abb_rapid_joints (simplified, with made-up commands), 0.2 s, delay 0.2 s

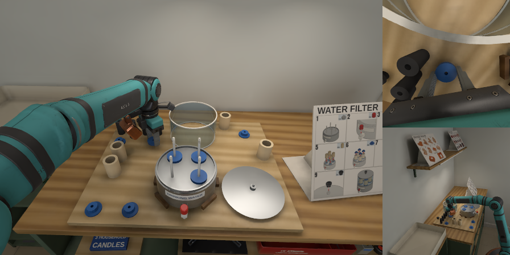R joints 27 12 92 0 76 -142, 697 -321 42, 0 0 -100, -91 -42 0, 47. Camera 65 -326 573, 77 -19 -61, -23 -97 1
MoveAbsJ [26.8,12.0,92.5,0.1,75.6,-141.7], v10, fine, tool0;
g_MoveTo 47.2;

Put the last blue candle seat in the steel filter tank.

MoveAbsJ [29.7,6.7,90.7,0.1,82.8,-144.6], v300, fine, tool0;
g_MoveTo 39.3;
